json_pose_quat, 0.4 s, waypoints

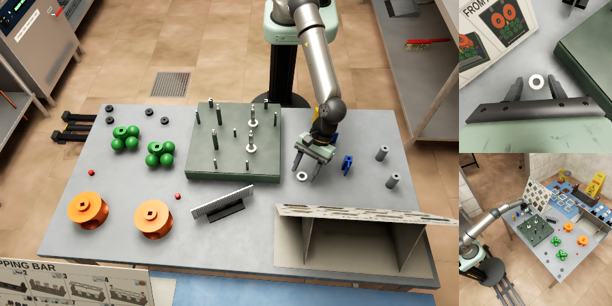R 831 46 32, 42 -27 -87, -55 -84 0, 52. Base. Camera 1370 -77 912, -56 -11 -82, -10 99 -7
{"arm": {"position": [0.831, 0.046, 0.032], "rotation": [0.074, 0.925, -0.277, 0.248], "gripper": 0.052}, "base": [0.000, 0.000, 0.000]}

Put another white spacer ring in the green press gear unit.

{"arm": {"position": [0.831, 0.046, 0.018], "rotation": [0.074, 0.925, -0.278, 0.249], "gripper": 0.023}, "base": [0.000, 0.001, 0.000]}
